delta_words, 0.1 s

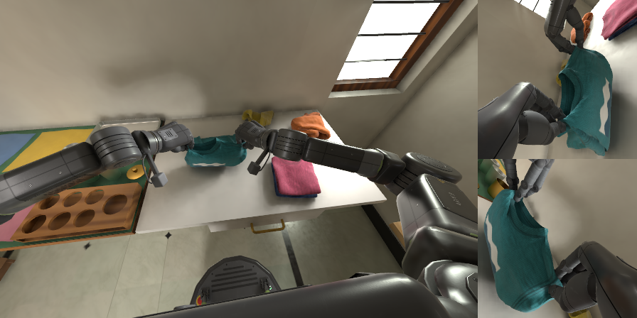R 13 411 415, -15 88 44, -69 -41 59, 0, tips 14 38 123, 22 50 126, 3 48 126, -13 47 122, -28 49 110. L -173 388 374, -6 88 48, -76 27 -60, 0, tips 15 -44 124, 22 -56 127, 4 -50 127, -13 -47 122, -28 -49 109. Base. Head -8 48. Camera 1381, 0 77 64, 100 -1 0

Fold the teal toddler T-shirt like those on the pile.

R right 4 down 20 near 26 tipnear 4 ccw 1 tipright 1t507538479i496474486m503486492r500500500l500500500 L right 4 down 21 near 31 tipnear 4 cw 3t506459474i497530485m502516491r500499500l500500500 B500500500
